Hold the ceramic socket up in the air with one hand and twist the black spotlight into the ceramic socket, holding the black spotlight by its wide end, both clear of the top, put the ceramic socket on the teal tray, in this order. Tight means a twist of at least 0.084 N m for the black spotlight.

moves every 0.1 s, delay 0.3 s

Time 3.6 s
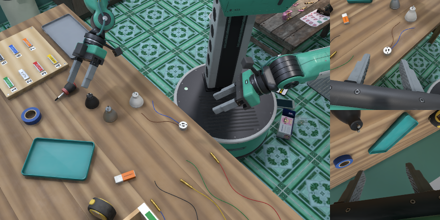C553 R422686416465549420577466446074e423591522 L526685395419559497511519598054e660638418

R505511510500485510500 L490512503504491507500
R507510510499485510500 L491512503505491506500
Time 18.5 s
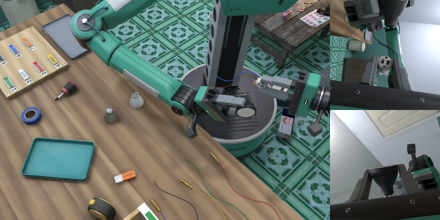C553 R546651366569448450558581495049e433656448 L553652387412510546495401511027e671659425

hold
L501499501
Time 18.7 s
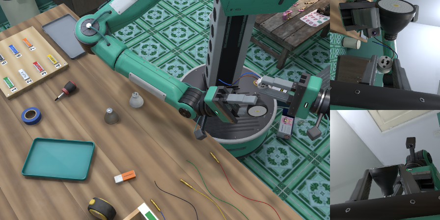C553 R552649366571447454556582492049e437657443 L553651386412506547496400506027e669659424

hold
hold
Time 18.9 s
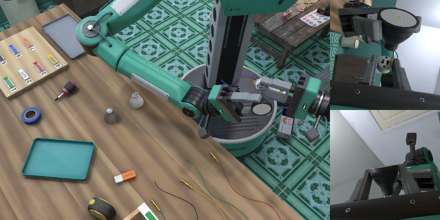C553 R553649367571446455556582491049e438658442 L552651385412506548495400504027e668659423

hold
R501499501500500501500
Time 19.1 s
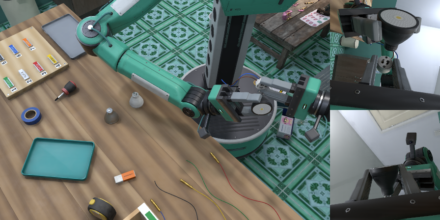C553 R553649367571446455556582492049e438658442 L552651385412506548495400504027e668659423

hold
hold
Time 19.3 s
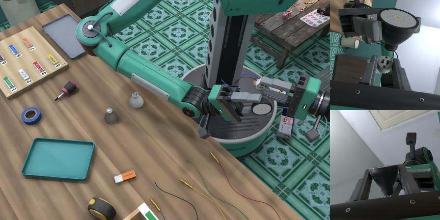C553 R553649367571446455556582492049e438658442 L552651385412506548495400504027e668659423

hold
hold
